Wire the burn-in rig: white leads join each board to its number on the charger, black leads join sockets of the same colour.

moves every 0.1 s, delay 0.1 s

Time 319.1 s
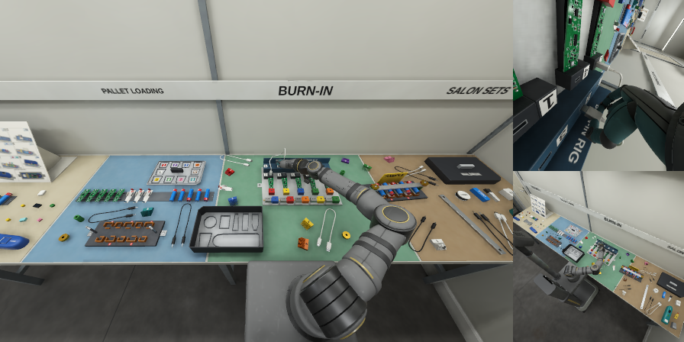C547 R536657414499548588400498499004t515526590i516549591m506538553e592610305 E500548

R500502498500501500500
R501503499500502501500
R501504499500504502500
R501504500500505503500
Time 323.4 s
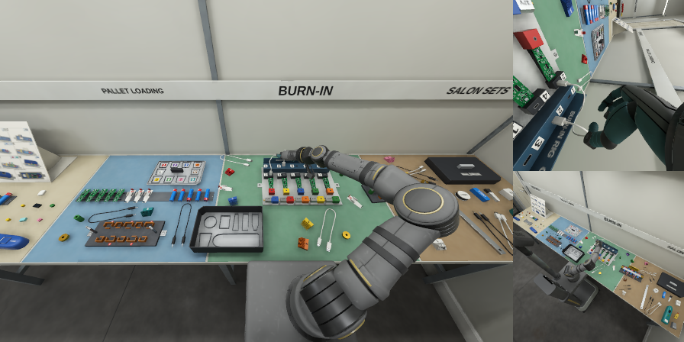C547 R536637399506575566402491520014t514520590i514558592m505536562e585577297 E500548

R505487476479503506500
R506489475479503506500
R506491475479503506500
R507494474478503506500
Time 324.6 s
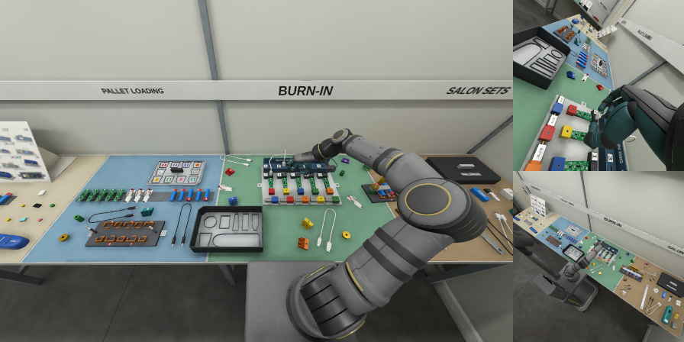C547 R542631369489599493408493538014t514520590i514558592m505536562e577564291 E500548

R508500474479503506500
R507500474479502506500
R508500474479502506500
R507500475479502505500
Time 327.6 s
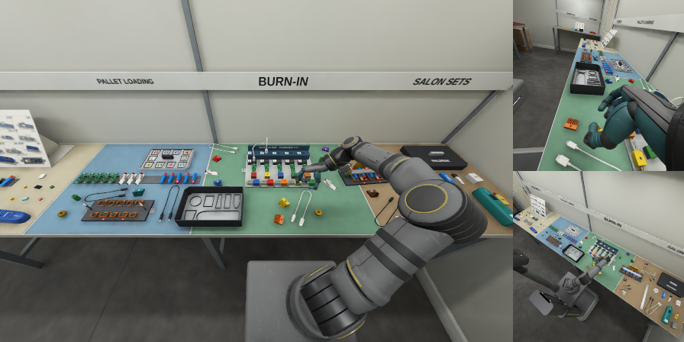C547 R546632351476584451411501546014t514520590i514558592m505536562e580566291 E500548

R501537501
R501544501
R500547500
R501543500501500500500
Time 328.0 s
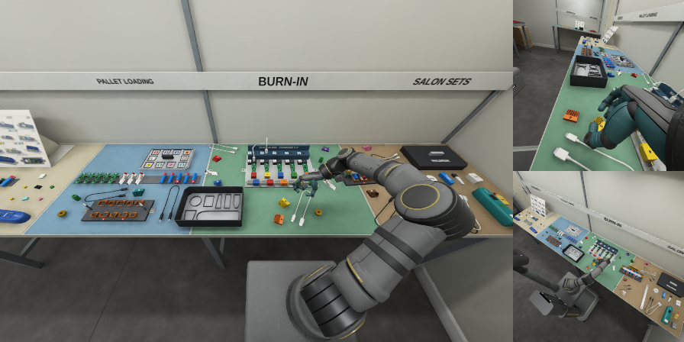C547 R546646351475584451411501546014t514520590i514558592m505536562e583571295 E500548

R501536500
R501526500
R500518500
R500510500
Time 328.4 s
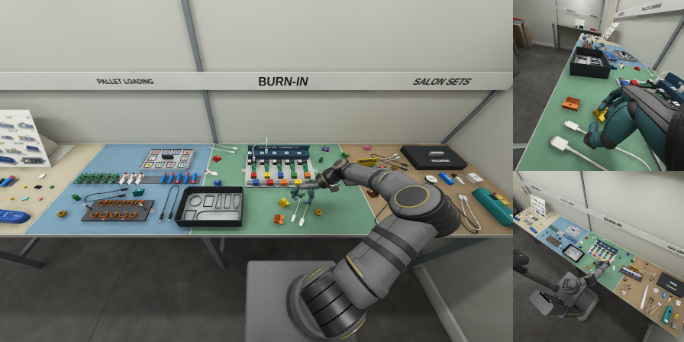C547 R547658351475584451411500546014t514520590i514558592m505536562e586578298 E500548

R500504501500500500500
R500501501
hold
hold
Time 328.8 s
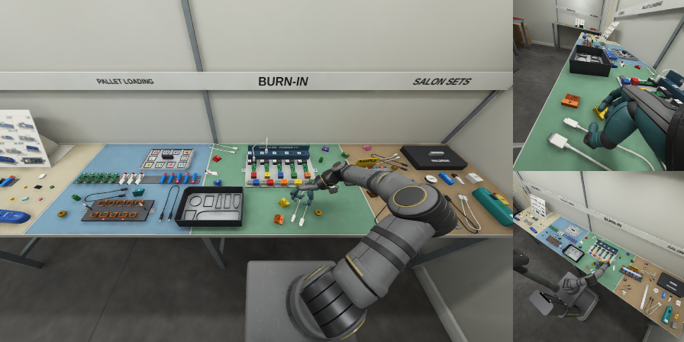C547 R547660352475584451411500546014t514520590i514558592m505536562e586580299 E500548

hold
R498507497
R496515493
R494524489
R493527489
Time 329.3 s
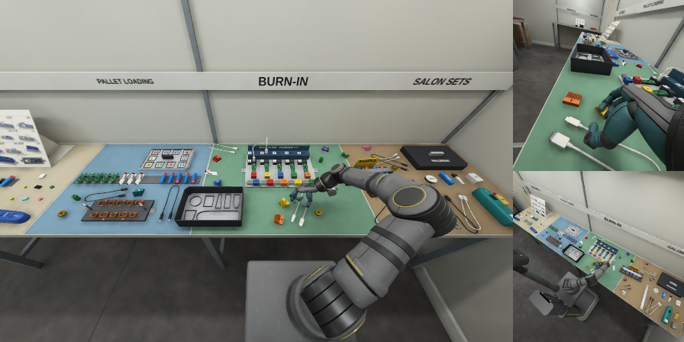C547 R546663350475584451411500546014t514520590i514558592m505536562e586580299 E500548

R494526490
R496522493
R497516495
R498511496
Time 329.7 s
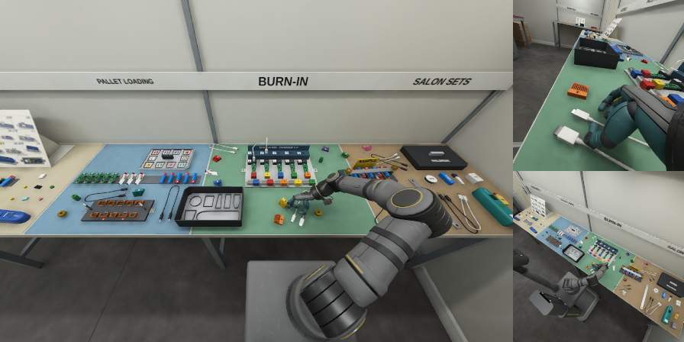C547 R544672347475584451411500546014t514520590i514558592m505536562e588584300 E500548

R498506495
R497503493
R496501492t501501501
R496500492
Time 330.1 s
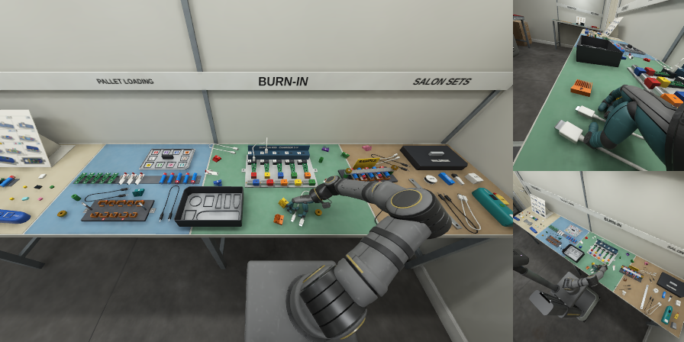C547 R543674345475584452411500546014t514520590i514558592m505536562e588585300 E500548

R497500495
hold
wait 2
Rt500501499
Rt500503499i500497500
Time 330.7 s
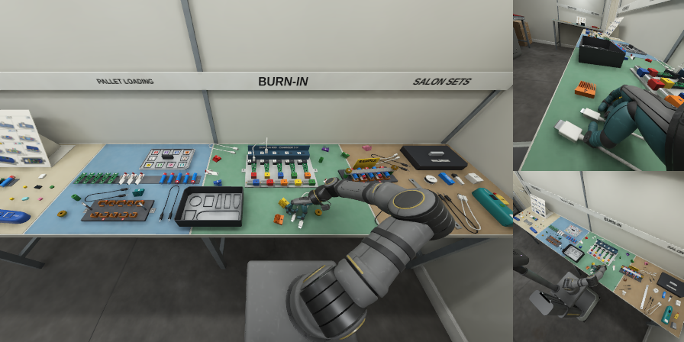C547 R542674343475584451411500546013t514521591i514558592m505536562e589584300 E500548

Rt501505500i501495500
R499501499t500504500
Rt500503500i501495500
Rt500502500i500495500
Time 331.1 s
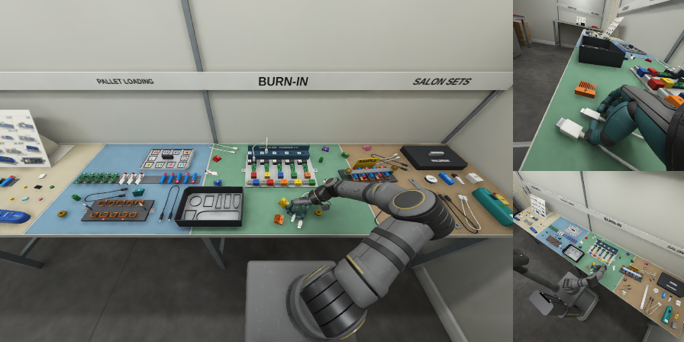C547 R542674343475584451411500546008t515524591i515554592m505536562e589584300 E500548

Rt500503500i500495500
R500500500t500503500i500495500
Rt500504500i501495500
Rt500502498i501497498
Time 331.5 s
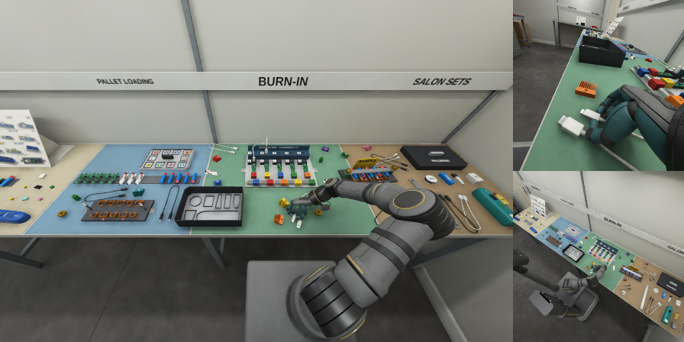C547 R542675343475584451411500546004t515526591i515549592m506536562e589584300 E500548

Rt501509495i502491494m500500498
R500499500t501514492i502487491m500500497
R500490500t501510496i502491495
R500478500t501507497i501492496m500500497
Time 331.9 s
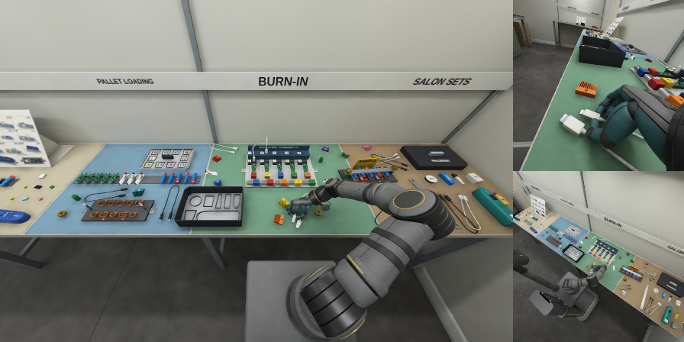C547 R542675343475584451411500546003t515526590i516548592m506536561e589584299 E500548

R499463500501498497500m500500497
R499452500501495494500t501508497
R498444500502491489500t501510496i500490495m500500497
R497439500502489486500t501511495i501489494
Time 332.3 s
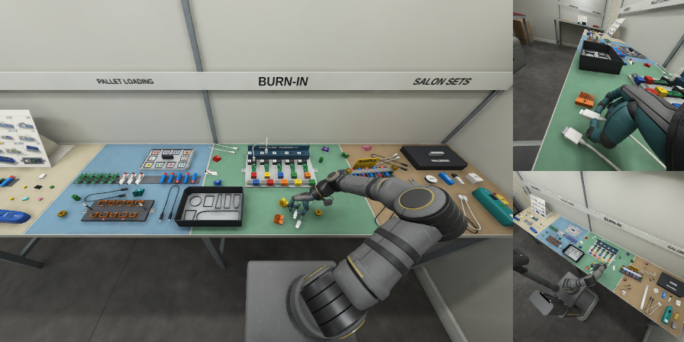C547 R542664343479585452410502544003t515526590i517547592m506536557e585576296 E500548

R497437500504488484500t501513493i502488492m500500497
R497436500504488483500t501515493i503486491e462462480
R497436499505488482500t501516491i503485489m500501498e461467478
R497436500505488482500
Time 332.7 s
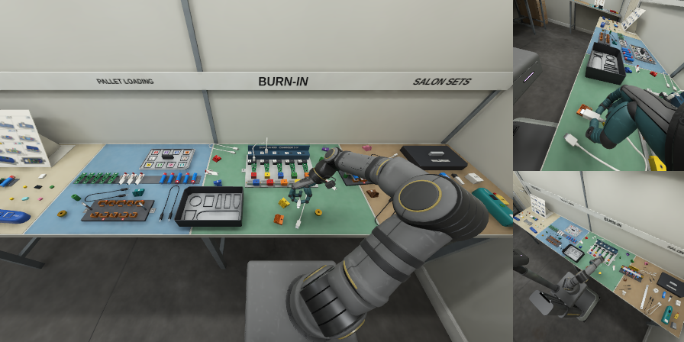C547 R542642343502589455407518531003t515526591i515547592m506536554e572560290 E500548

R498437506506489483500m500501499
R498438512507490483500t502516492
R498439519508491484500
R495440522509492484500
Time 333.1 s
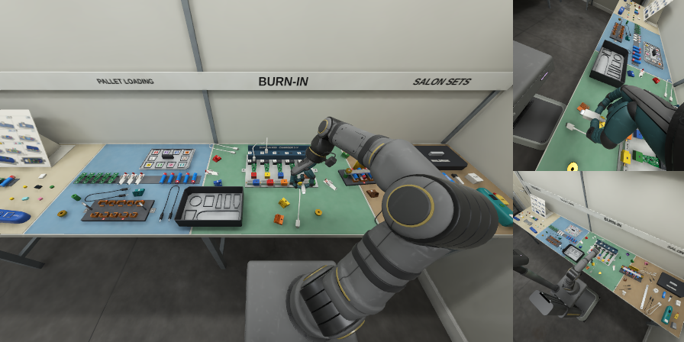C547 R542619345527589464409536521003t514527590i516548592m506538553e559552283 E500548

R490441523509493485500
R484443522510494485500
R475446516511495486500
R468451508512495486500
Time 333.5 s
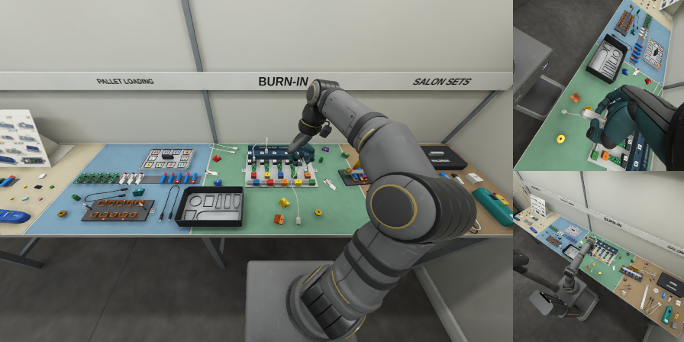C547 R539598353547585477416551518003t514527591i516548592m506538553e554551285 E500548

R458459495513496487500
R452467485515496487500
R448476481516497489500
R449483484516497490500
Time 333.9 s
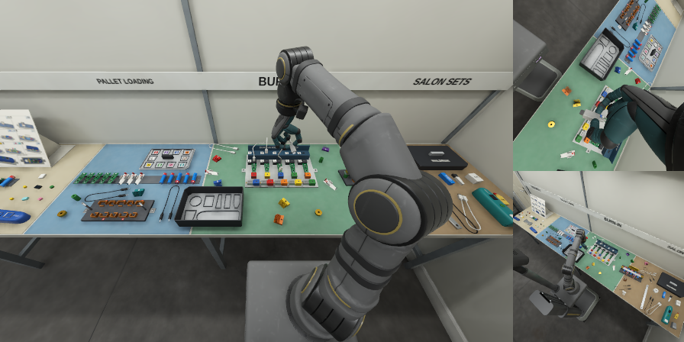C547 R526582353562578493424561523003t514527591i516548592m506538553e546549283 E500548

R457490493513498493500t502514493i502486491
R467493500510499495500t502509496i501490494
R481496503506499498500t502507497i501492495
R492498503
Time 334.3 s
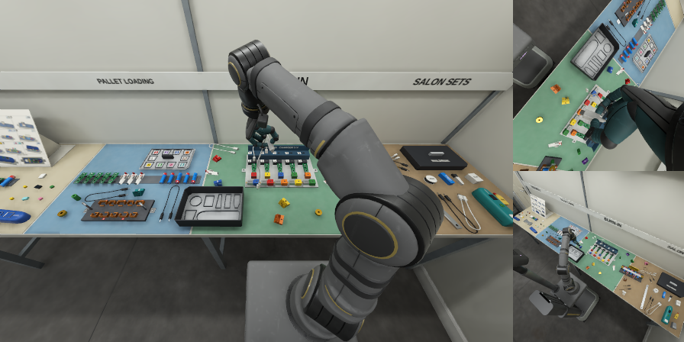C547 R510577350570571508430564532003t514527591i516548592m506538553e540548280 E500548

hold
hold
hold
hold
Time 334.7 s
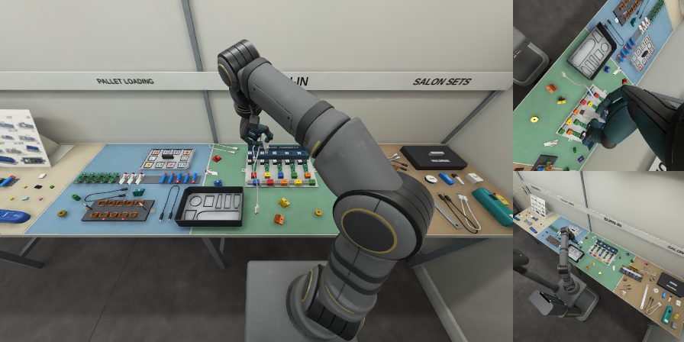C547 R507576350570571510431564533003t515526591i516547592m506538553e540548281 E500548

hold
R502500501
hold
R502500501
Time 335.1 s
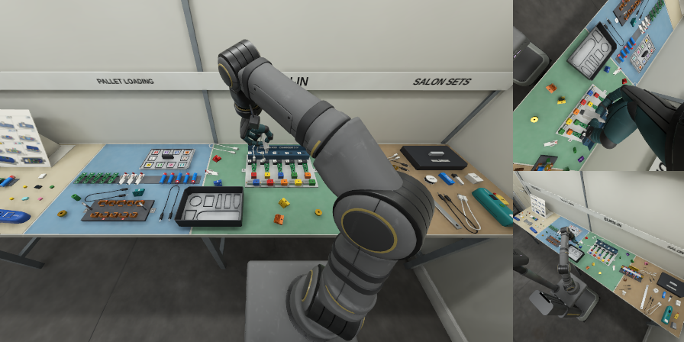C547 R508576350570571510430564533003t515526591i516547592m506538553e540548281 E500548

hold
hold
hold
hold
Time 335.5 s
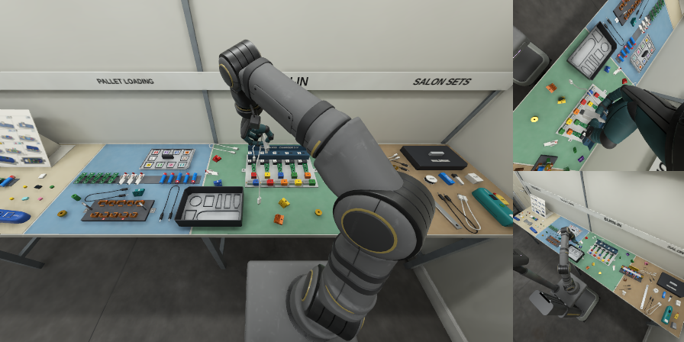C547 R508576351570571510430564533003t515526591i516547592m506538553e540548281 E500548

hold
hold
hold
hold
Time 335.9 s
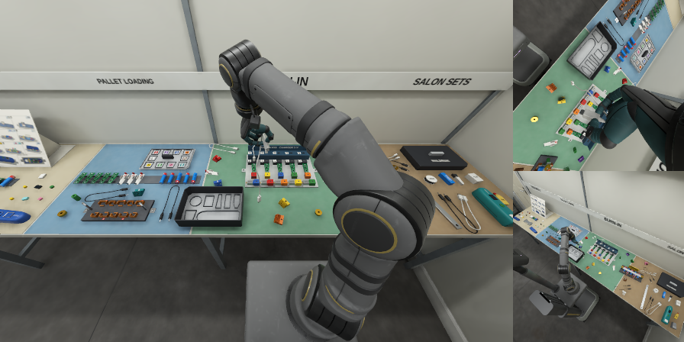C547 R508576351570571510430564533003t515526591i516547592m506538553e540548281 E500548

hold
hold
hold
hold
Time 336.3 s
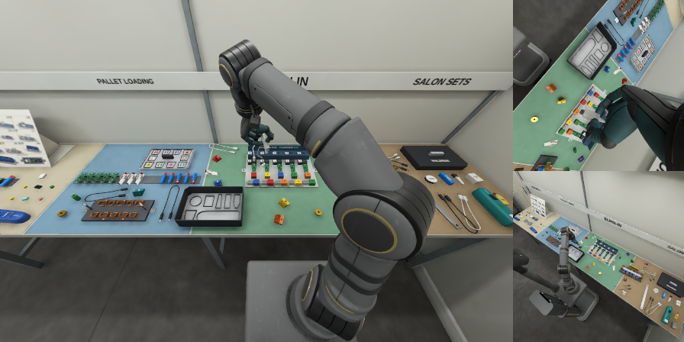C547 R508576351570571510430564533003t515526591i516547592m506538553e540548281 E500548

hold
hold
hold
hold
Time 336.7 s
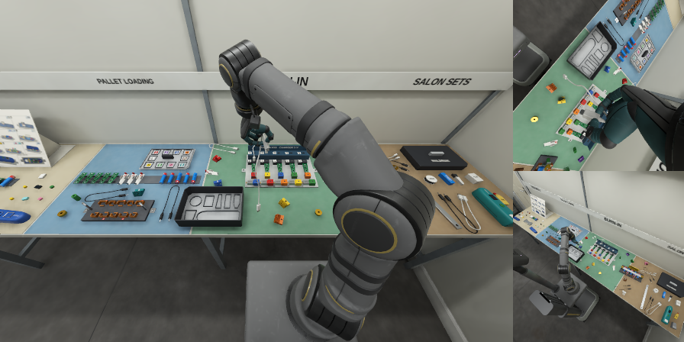C547 R508576351570571510430564533003t515526591i516547592m506538553e540548281 E500548

hold
hold
hold
Rt500507497
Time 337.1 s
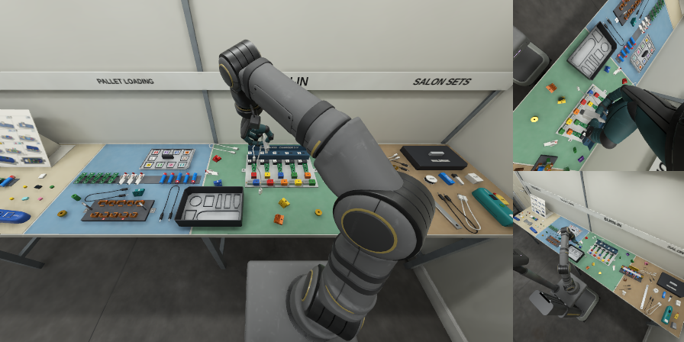C547 R508576351570571510430564533003t515526591i516547592m506538553e540548281 E500548

hold
hold
hold
hold
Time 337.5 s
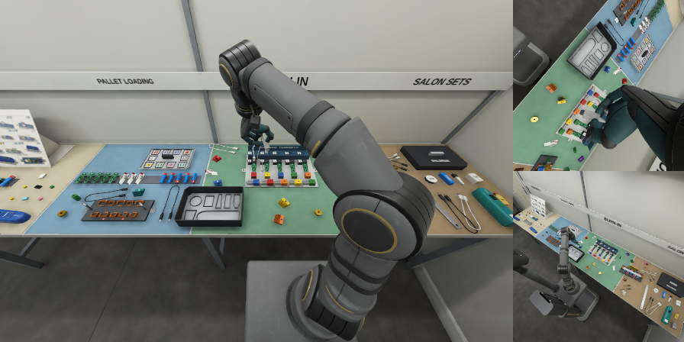C547 R508576351570571510430564533003t514526591i516547592m506538553e540548281 E500548

hold
hold
hold
hold
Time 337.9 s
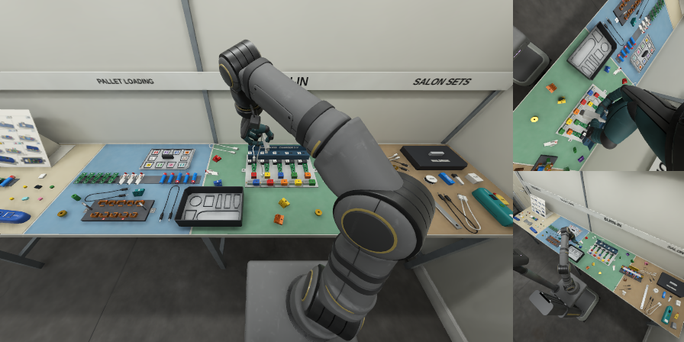C547 R508576351570571510430564533003t514526591i516547592m506538553e540548281 E500548

hold
hold
hold
hold
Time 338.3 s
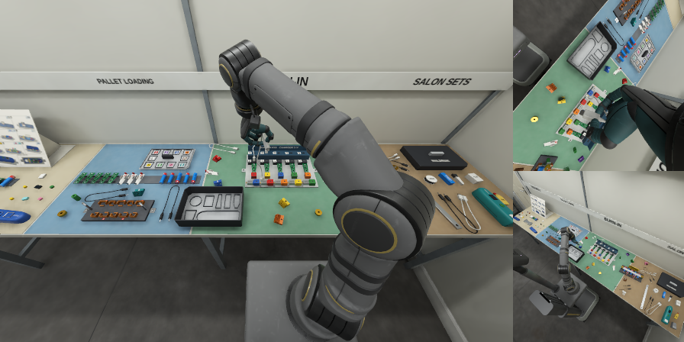C547 R508576351570571510430564533003t514526591i516547592m506538553e540548281 E500548

hold
hold
hold
hold
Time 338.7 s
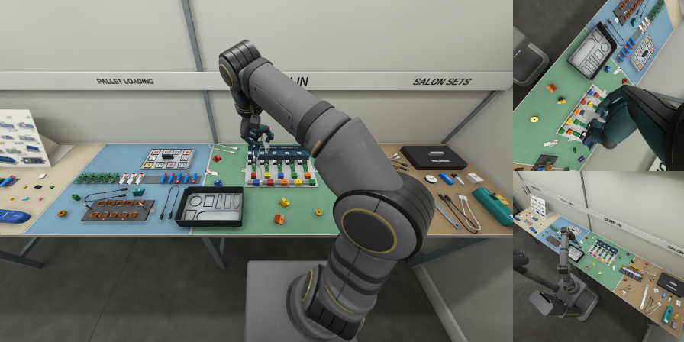C547 R508576351570571510430564533003t514526591i516547592m506538553e540548281 E500548

hold
hold
hold
hold
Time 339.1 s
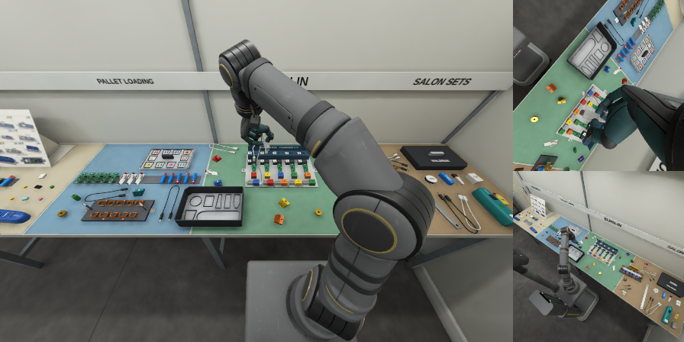C547 R508576351570571510430564533003t514526591i516547592m506538553e540548281 E500548

hold
hold
hold
hold
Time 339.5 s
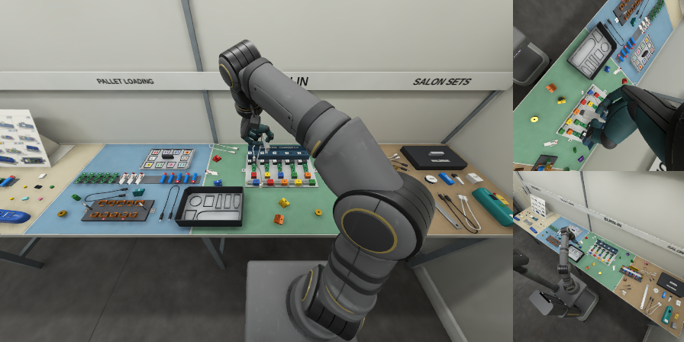C547 R508576351570571510430564533003t514526591i516547592m506538553e540548281 E500548

hold
hold
hold
hold
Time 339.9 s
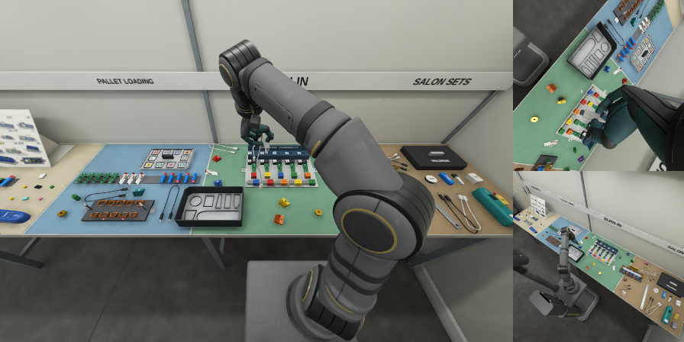C547 R508576351570571510430564533003t514526591i516547592m506538553e540548281 E500548

hold
hold
hold
hold
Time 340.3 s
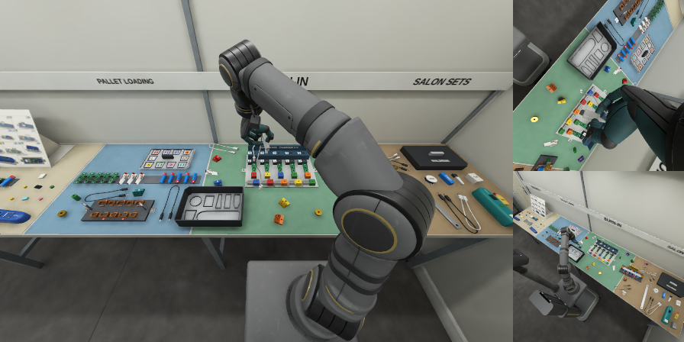C547 R508576351570571510430564533003t514526591i516547592m506538553e540548281 E500548

hold
hold
hold
hold
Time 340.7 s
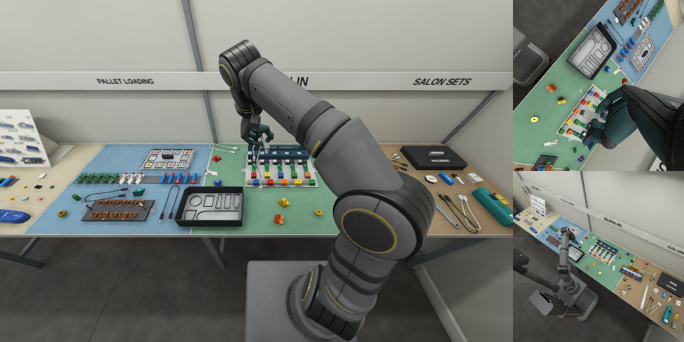C547 R508576351570571510430564533003t514526591i516547592m506538553e540548281 E500548

hold
hold
hold
hold
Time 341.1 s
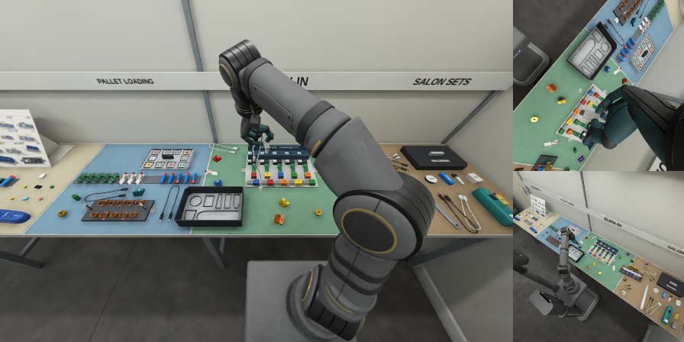C547 R508576351570571510430564533003t514526591i516547592m506538553e540548281 E500548

hold
B500497500
B500488501
B501480502
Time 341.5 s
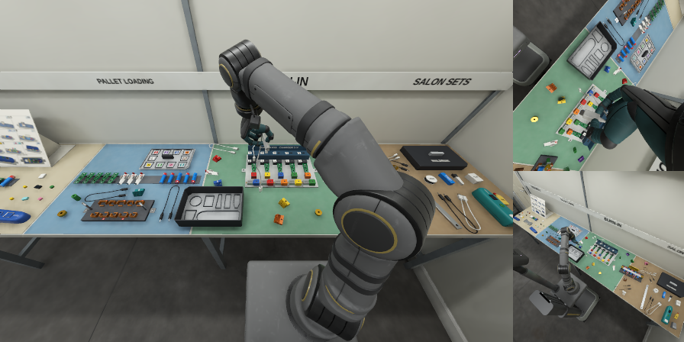C547 R508576351570571510431564533003t514526591i516547592m506538553e540548281 E500548

B501482502
hold
hold
R497500500500500499500
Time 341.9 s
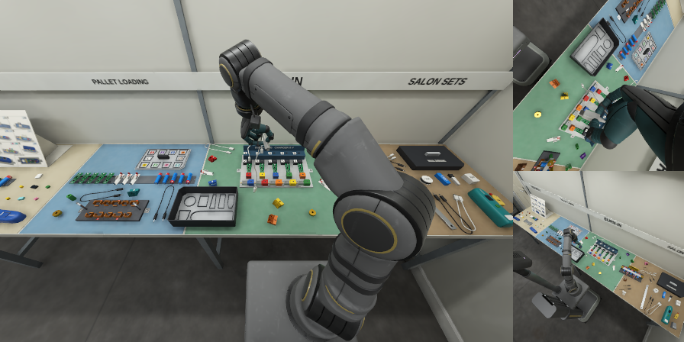C547 R508576351570571510430564533003t514526591i516547592m506538553e539548281 E500548

hold
hold
hold
hold
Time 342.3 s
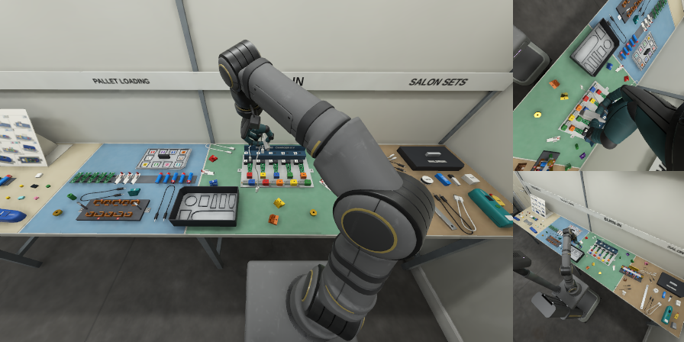C547 R508576351570570510431564533003t514526591i516547592m506538553e540548281 E500548

hold
hold
hold
hold
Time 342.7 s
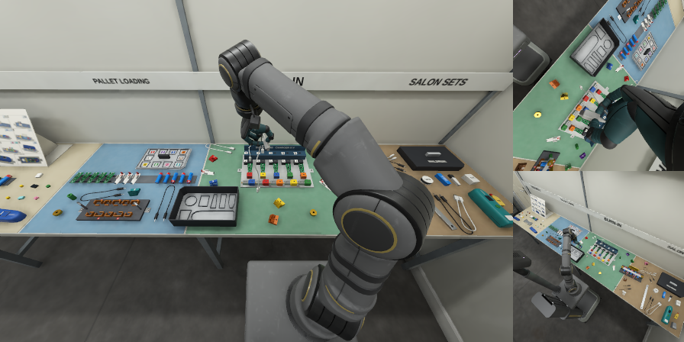C547 R508576351570570510431564533003t514526591i516547592m506538553e540548281 E500548

hold
R501510502
R501522504
R499537509
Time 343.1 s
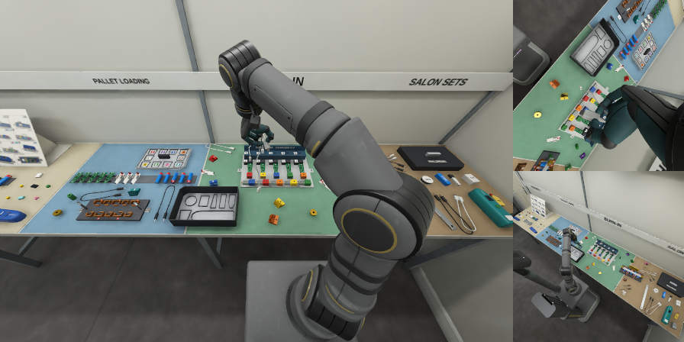C547 R508577351570570510431564533003t514526591i516547592m506538553e540548281 E500548

R498546515
R502552524t501509496i502491494
R508552532t501510495i502489493
R515547539501498502500t501512494i500488492
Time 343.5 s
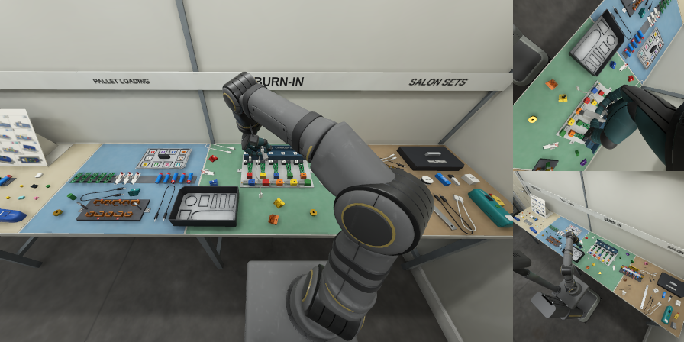C547 R508592355571570510431565533003t514526591i518547592m506538553e541549284 E500548

R518540544503496505500t502513494
R519533547506493510500t502515492i502486490
R517529548508490514500t502516492i502485489e523512519
R514527549510488516500e526514519
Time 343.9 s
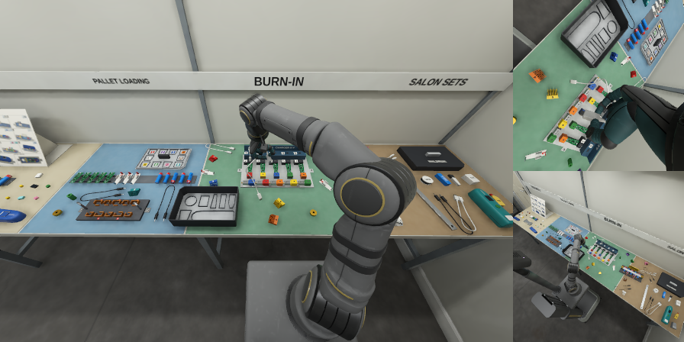C547 R513608370566573514427560531003t514526590i517547592m506538553e546553294 E500548

R510527549511487516500e528518521
R505528549511487517500e526522524
R501530548511487517500e526528527
R497532547511487517500
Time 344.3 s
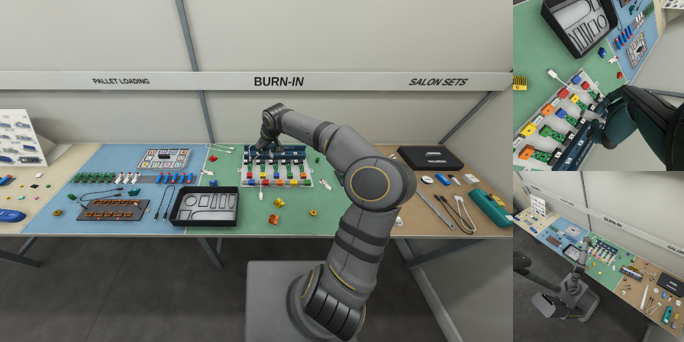C547 R516618388548582532413542525003t513526590i516547592m506538553e555559302 E500548

R494533545511487517500
R492533545511487517500
R491533545511487517500
R490535544511487516500
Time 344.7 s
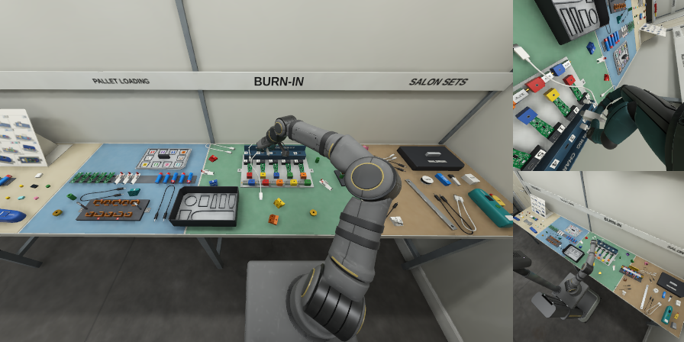C547 R513630404524584548403520514003t513526590i516547592m506538553e563572312 E500548

R492537543510488515500
R494540539507492511500
R498542535
R499539525
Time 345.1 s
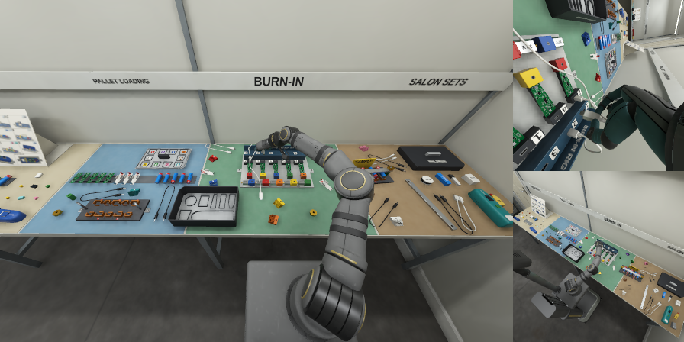C547 R509644420502581558400501501003t513526590i516547592m506538553e565594323 E500548

R501532515
R502522507
R502515503t503512495i502489493
R501508501t502507497i500492496
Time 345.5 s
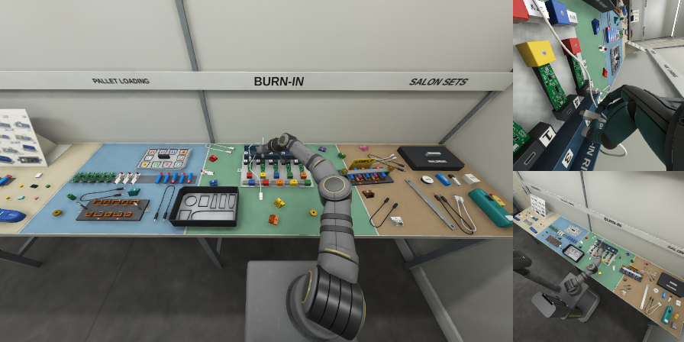C547 R508656426500580559400500500003t513526590i516547592m506538553e559606327 E500548

hold
R501500500
hold
hold
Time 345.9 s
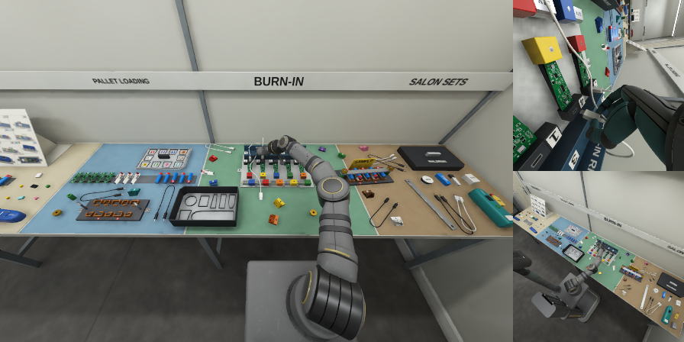C547 R509658427500580560400500501004t515526591i515547592m506538553e559607328 E500548

hold
hold
R499499499
hold
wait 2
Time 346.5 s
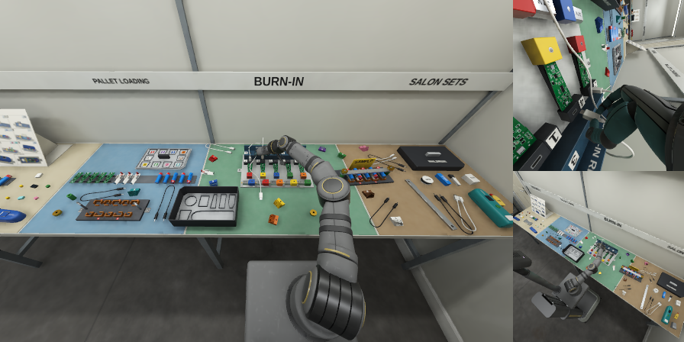C547 R508658427500580560400500501004t515526591i515547592m506538553e559607328 E500548

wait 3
R500500500501500500500
R501500499506501501500
R502501497511501502500
R503501496515502502500
R502501496517502503500
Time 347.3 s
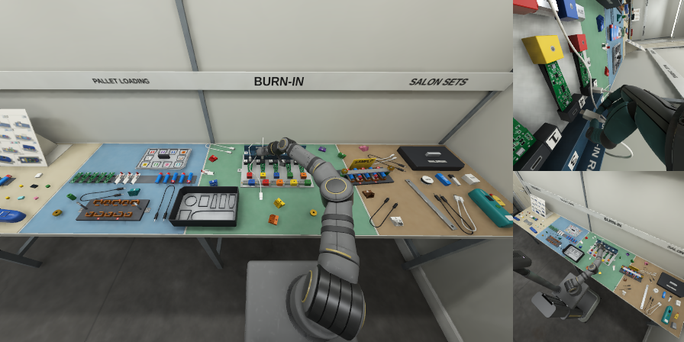C547 R508658427500577564400499501004t515526591i515547592m506538553e562606326 E500548

R501501496517503503500
R501501496516502503500
R501502497511502502500
R501503498
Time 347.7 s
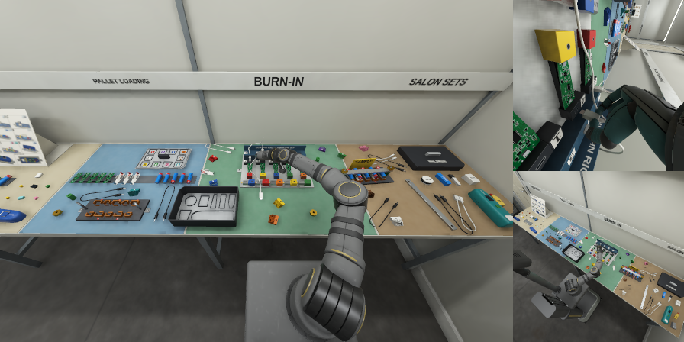C547 R509659426500562578400495504004t515526591i515547592m506538553e570607323 E500548

hold
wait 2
R500500500
hold
hold
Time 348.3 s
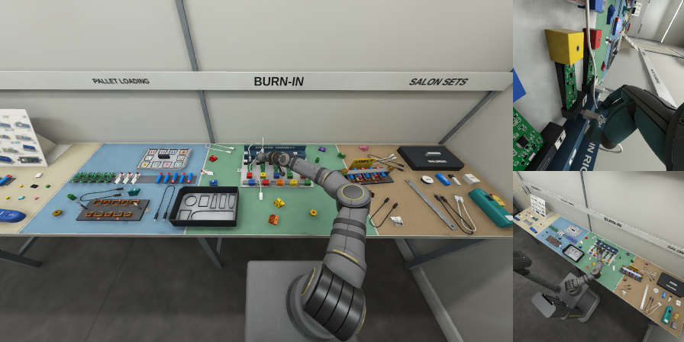C547 R509659425500558581400494504004t515526591i515547592m506538553e572609322 E500548

R501500500499499500500
hold
R501501500498499500500
R500502500
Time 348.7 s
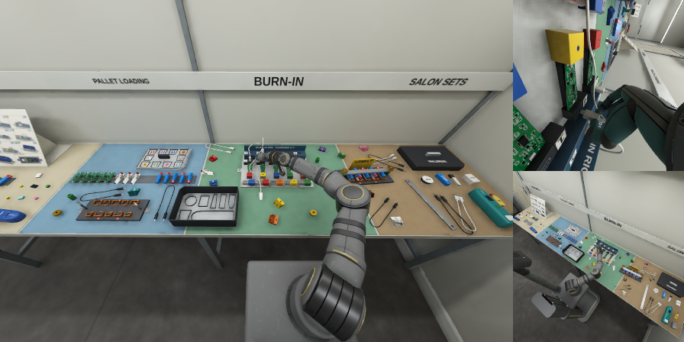C547 R509660425499559581400494504004t515526591i515547592m506538553e572609322 E500548

R500502499
R500502497
R501502497500502501500
R501503498500504502500
